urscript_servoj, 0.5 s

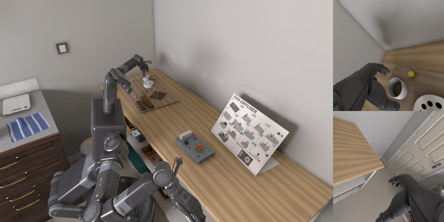R joints 119 111 -72 114 -109 97 -141, 299 -602 184, 0 0 -100, 70 -71 0, 96, tips 15 -12 123, 21 106 124, 4 106 125, -13 107 122, -28 104 102. L joints 97 81 -76 42 67 -59 24, 422 843 72, 3 4 -100, -50 -86 -5, 84, tips 15 3 124, 24 -96 125, 6 -97 125, -10 -40 66, -21 -39 60. Torso joints 163. Base. Camera 90 -1040 1033, 22 78 -59, 96 -28 -1
servoj([2.0774, 1.9450, -1.2599, 1.9833, -1.9009, 1.6937, -2.4554]) # right
rq_move(0) # right
set_thumb([0.015, -0.012, 0.123]) # right
set_index([0.021, 0.106, 0.124]) # right
set_middle([0.004, 0.106, 0.125]) # right
set_ring([-0.013, 0.107, 0.122]) # right
set_little([-0.028, 0.104, 0.102]) # right
servoj([1.6887, 1.4214, -1.3180, 0.7362, 1.1739, -1.0314, 0.4102]) # left
rq_move(32) # left
set_thumb([0.015, 0.003, 0.124]) # left
set_index([0.024, -0.096, 0.125]) # left
set_middle([0.006, -0.097, 0.125]) # left
set_ring([-0.010, -0.040, 0.066]) # left
set_little([-0.021, -0.039, 0.060]) # left
set_torso([0.163])
set_base([0.000, 0.000, 0.0000])

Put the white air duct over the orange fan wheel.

servoj([1.6422, 1.4247, -1.3285, 0.7477, 1.1981, -0.9946, 0.4357]) # left
rq_move(45) # left
set_thumb([0.015, -0.001, 0.124]) # left
set_index([0.024, -0.092, 0.125]) # left
set_middle([0.006, -0.093, 0.125]) # left
set_ring([-0.010, -0.041, 0.066]) # left
set_little([-0.021, -0.040, 0.059]) # left
set_base([0.000, 0.000, 0.0002])
